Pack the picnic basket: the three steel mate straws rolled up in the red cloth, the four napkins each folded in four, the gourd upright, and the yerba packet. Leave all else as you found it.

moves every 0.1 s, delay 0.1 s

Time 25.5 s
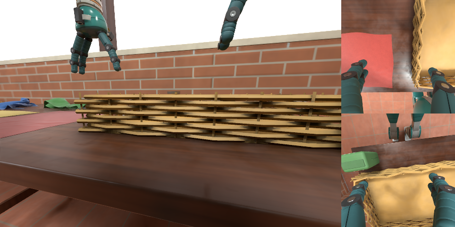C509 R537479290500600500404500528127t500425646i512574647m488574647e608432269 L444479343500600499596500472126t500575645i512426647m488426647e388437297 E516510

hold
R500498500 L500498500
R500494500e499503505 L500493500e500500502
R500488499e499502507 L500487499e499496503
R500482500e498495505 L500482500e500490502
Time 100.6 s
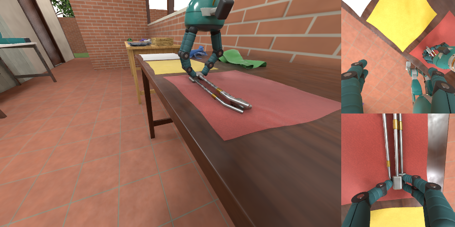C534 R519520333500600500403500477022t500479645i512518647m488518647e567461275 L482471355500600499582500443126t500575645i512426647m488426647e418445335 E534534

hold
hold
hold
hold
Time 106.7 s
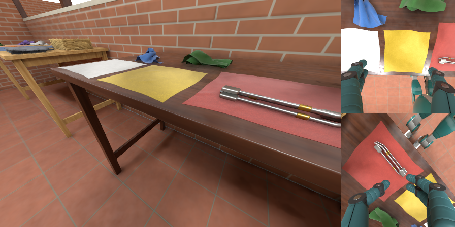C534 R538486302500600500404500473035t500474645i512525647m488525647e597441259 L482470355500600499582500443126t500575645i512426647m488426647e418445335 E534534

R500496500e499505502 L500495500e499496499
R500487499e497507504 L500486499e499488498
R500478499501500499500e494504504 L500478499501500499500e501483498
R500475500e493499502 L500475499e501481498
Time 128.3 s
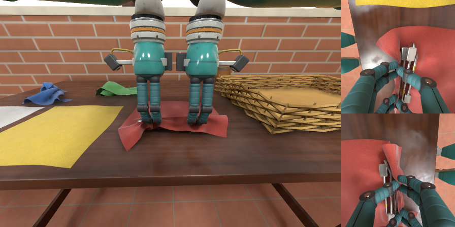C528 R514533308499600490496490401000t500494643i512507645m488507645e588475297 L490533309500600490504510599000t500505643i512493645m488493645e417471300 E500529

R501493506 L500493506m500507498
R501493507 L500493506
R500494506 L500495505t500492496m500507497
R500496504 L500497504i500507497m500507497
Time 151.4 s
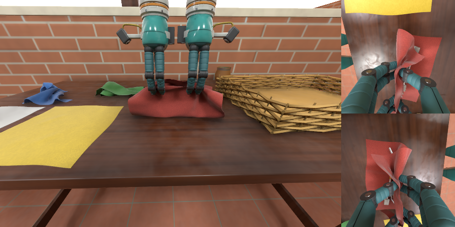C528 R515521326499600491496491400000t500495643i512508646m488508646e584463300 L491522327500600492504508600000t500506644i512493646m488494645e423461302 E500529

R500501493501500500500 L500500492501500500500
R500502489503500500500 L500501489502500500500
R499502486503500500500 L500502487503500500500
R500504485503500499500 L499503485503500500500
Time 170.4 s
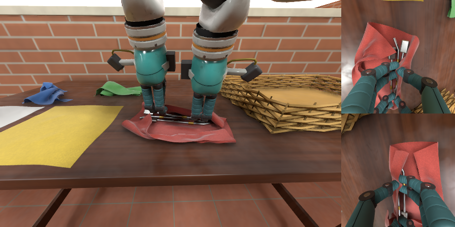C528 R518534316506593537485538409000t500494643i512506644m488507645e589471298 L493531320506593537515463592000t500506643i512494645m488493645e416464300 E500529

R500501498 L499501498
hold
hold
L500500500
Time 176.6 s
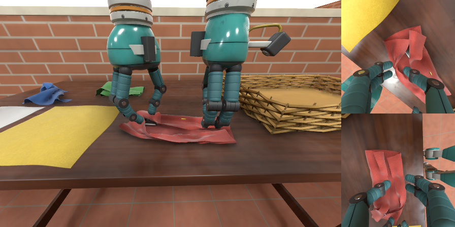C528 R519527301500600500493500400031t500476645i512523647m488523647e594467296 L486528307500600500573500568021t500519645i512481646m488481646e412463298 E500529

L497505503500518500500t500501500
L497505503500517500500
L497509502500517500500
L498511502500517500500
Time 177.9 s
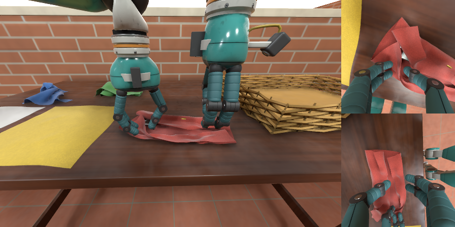C528 R519527300500600500493500400031t500476645i512523647m488523647e594467296 L484539309500600500596500527022t500520646i512481647m488481647e411468298 E500529

Lt500495500i500506500m500506500
Lt500495500i500506500m500506500
Lt500495500i500506500m500506500
Lt500495500i500506500m500506500
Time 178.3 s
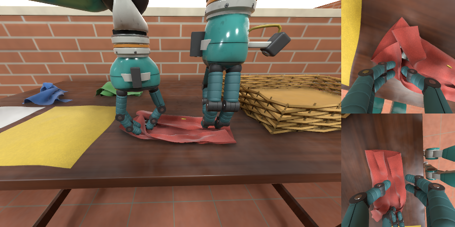C528 R519527300500600500493500400031t500476645i512523647m488523647e594467296 L484539309500600500596500527010t500514646i512487647m488487647e411468298 E500529

Lt500495500i500506500m500506500
Lt500495500i500506500m500506500
Lt500495500i500506499m500506499
Lt500495500i500506499m500506499
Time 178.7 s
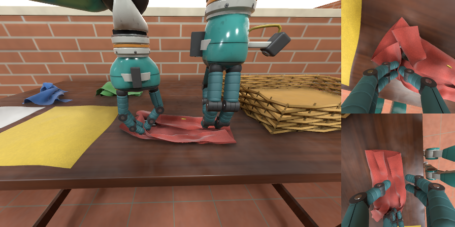C528 R519527300500600500493500400031t500476645i512523647m488523647e594467296 L484538309500600500596500527000t500508646i512494647m488494647e411468298 E500529

Lt500494499
Lt500495498i500505498m500504498
Lt500490495i500509496m500509496
Lt500485492i500513494m500512494
Lt500485492i500513494m500513494
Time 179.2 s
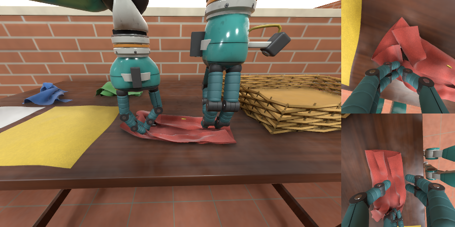C528 R519527300500600500493500400031t500476645i512523647m488523647e594467296 L484538309500600500596500527000t500506646i512496648m488497647e411468298 E500529

hold
hold
hold
L500498499500499500500
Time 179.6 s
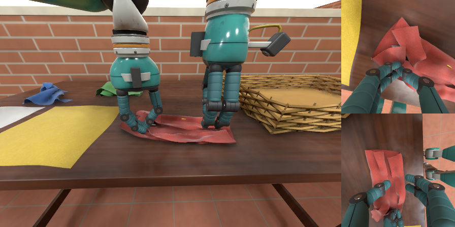C528 R519527300500600500493500400031t500476645i512523647m488523647e594467296 L484538309500600500596500527000t500505646i512497647m488498647e411468298 E500529

L500495498500496500500
L501491497500493500500
L501489497500491500500
L501489497500488500500
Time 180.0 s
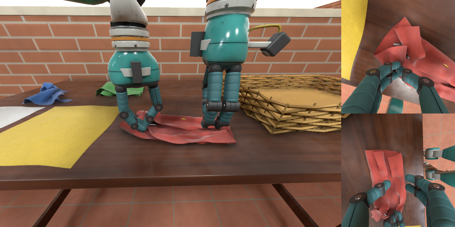C528 R519527300500600500493500400031t500476645i512523647m488523647e594467296 L484536307500600500594500534000t500505646i512497647m488498647e411467298 E500529

L501491496500485500500
L501492496500484500500
L501492496500484500500
L501492496500483500500m500511495
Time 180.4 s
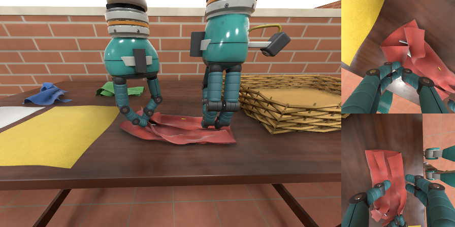C528 R519527300500600500493500400031t500476645i512523647m488523647e594467296 L484532306500600500584500555000t500505645i512497647m488498647e411465298 E500529

L501493496500484500500
L501493496500484500500e499494500
L501494496500484500500e499494500
L501494496500484500500e501496501
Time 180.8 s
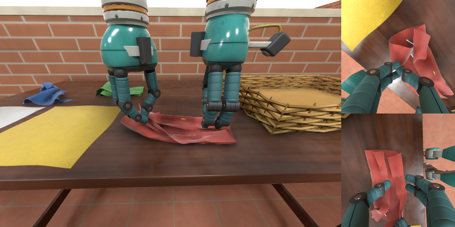C528 R519527300500600500493500400031t500476645i512523647m488523647e594467296 L485528304500600500567500574000t500505645i512497647m488499647e411463298 E500529

L502495496500484500500e501497501
L502495496500484500500
L502494496500484500500
L501497495499484500500
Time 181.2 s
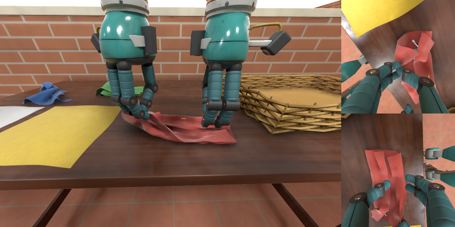C528 R519527301500600500493500400031t500476645i512523647m488523647e594467296 L485526302500600501547500588000t500505645i512497647m488499647e411461298 E500529

L501497496499484500500
L501498496500484500500
L501498495500485500500
L501498496500487500500
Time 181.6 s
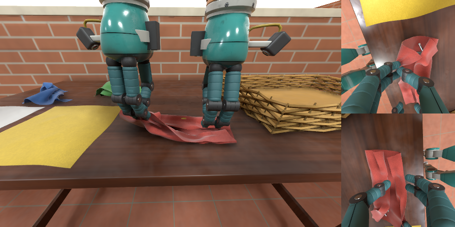C528 R519527301500600500493500400031t500476645i512523647m488523647e594467296 L486525300500600500524500597000t500505645i512497647m488499647e412461298 E500529

L501499498500491500500
L501500499500496500500
hold
hold
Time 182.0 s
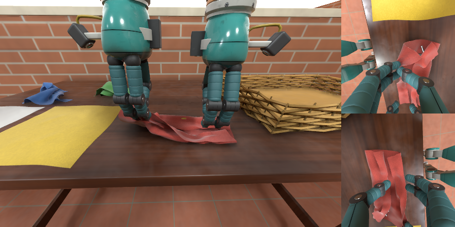C528 R519527301500600500493500400031t500476645i512523647m488523647e594467296 L486524299499600500514500599000t500505645i512497647m488499647e412461298 E500529

hold
L501498500500499500500
L501496500
L501493500500498499500
L501491500
L501490500500498500500
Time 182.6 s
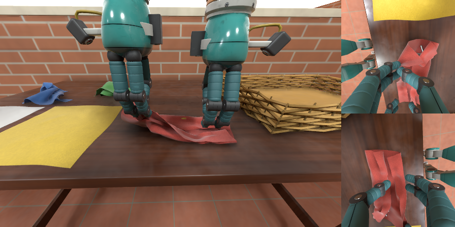C528 R519527301500600500493500400031t500476645i512523647m488523647e594467296 L487523299500600500512500599000t500505645i512497647m488499647e412460298 E500529

L502490500
L502490500500498500500
L502491500500498500500
L501492500500498500500
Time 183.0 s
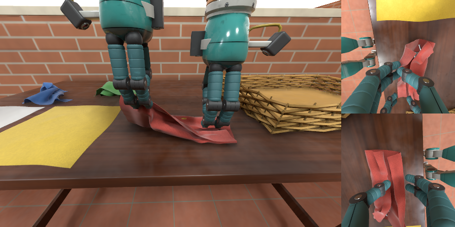C528 R519527301500600500493500400031t500476645i512523647m488523647e594467296 L487518299500600500509500600000t500505645i512497647m488499647e413458298 E500529

L501495500
L500497500
hold
hold
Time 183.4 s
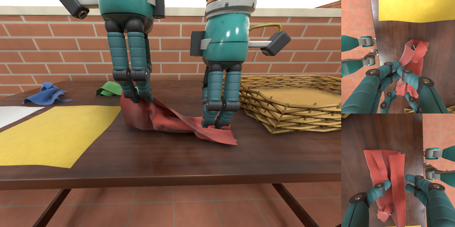C528 R519527301500600500493500400031t500476645i512523647m488523647e594467296 L488516299500600500507500600000t500505645i512497647m488499647e413457298 E500529

hold
hold
hold
hold
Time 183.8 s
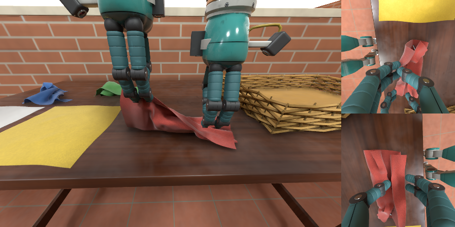C528 R519527301500600500493500400031t500476645i512523647m488523647e594467296 L488515299500600500507500600000t500505645i512498647m488499647e413456298 E500529

hold
hold
hold
hold
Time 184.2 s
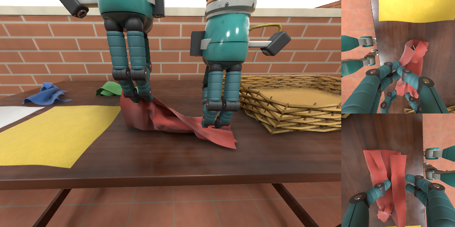C528 R519527301500600500493500400031t500476645i512523647m488523647e594467296 L488516299500600500507500600000t500505645i512498647m488499647e413456298 E500529

hold
hold
hold
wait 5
R500501500 L500501500
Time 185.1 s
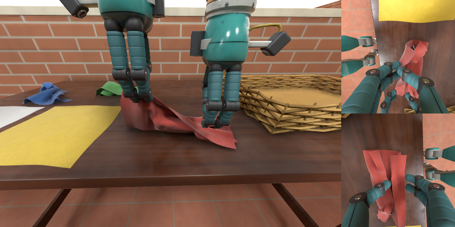C528 R519527301500600500493500400031t500476645i512523647m488523647e594467296 L488516299500600500507500600000t500505645i512497647m488499647e413456298 E500529

R500502500 Le500497499
Re500496497 L500502500e500494497
R500501500e500492495 Le500492495
Re500490493 Le501491494
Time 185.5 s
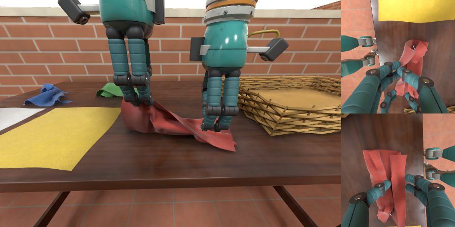C528 R519529300500600500493500400031t500476645i512523647m488523647e594469295 L488518299500600500507500600000t500505645i512497647m488499647e413457298 E500529

Re499488491 Le501489492
Re498486489 Le502487490
Re498486487 Le502486488
Re497487487 L501501499e502487488
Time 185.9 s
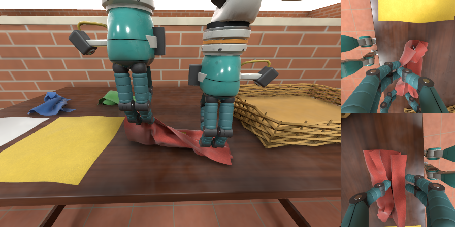C528 R519539299501600500493500400031t500476645i512523647m488523647e593473290 L488528298500600500507500600000t500505645i512497647m488499647e414462293 E500529

R500500500e497488488 L501500500e502489489
Re498491491 L500500500e502491491
R500499500 L500499500e500494494
R500500500 L500500500
